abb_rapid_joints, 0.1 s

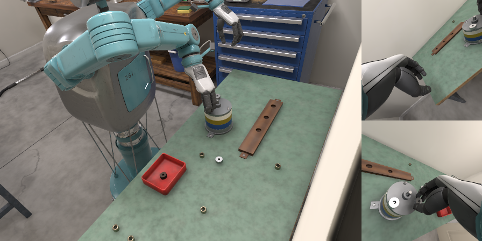R joints 130 14 -117 110 87 -92 140, 487 -107 104, 0 0 -100, 64 -77 0, 14, tips 16 32 125, 25 62 125, 6 62 125. L joints 120 66 -91 129 78 -74 52, 470 231 169, 0 0 -100, -97 25 0, 30, tips 15 -24 125, 23 -70 126, 6 -69 125. Torso joints 235. Base. Camera 722 -700 606, -38 66 -65, 91 39 -14
T_ROB_R: MoveAbsJ [130.4,13.8,-116.7,109.7,87.5,-92.2,139.6], vmax, fine, tool0;
T_ROB_R: g_MoveTo 14.4;
T_ROB_R: Set_thumb [15.9,32.4,124.6];
T_ROB_R: Set_index [24.5,61.8,125.4];
T_ROB_R: Set_middle [6.3,61.7,125.1];
T_ROB_L: MoveAbsJ [119.6,66.5,-90.9,129.3,77.8,-73.8,51.8], vmax, fine, tool0;
T_ROB_L: g_MoveTo 29.9;
T_ROB_L: Set_thumb [14.7,-24.4,124.6];
T_ROB_L: Set_index [23.4,-69.5,125.5];
T_ROB_L: Set_middle [6.2,-69.1,125.2];
Set_torso [235.1];
Set_base [0.0,0.0,0.0];

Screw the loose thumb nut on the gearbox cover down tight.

T_ROB_R: MoveAbsJ [130.1,12.9,-116.6,108.1,89.1,-93.4,141.7], vmax, fine, tool0;
T_ROB_R: g_MoveTo 0.2;
T_ROB_R: Set_thumb [13.9,44.9,120.6];
T_ROB_R: Set_index [23.4,56.0,123.5];
T_ROB_R: Set_middle [6.3,57.2,123.0];
T_ROB_L: g_MoveTo 30.4;
T_ROB_L: Set_thumb [14.9,-24.5,124.7];
T_ROB_L: Set_index [23.4,-69.6,125.5];
T_ROB_L: Set_middle [6.1,-69.6,125.2];
Set_base [-0.1,-0.2,0.0];
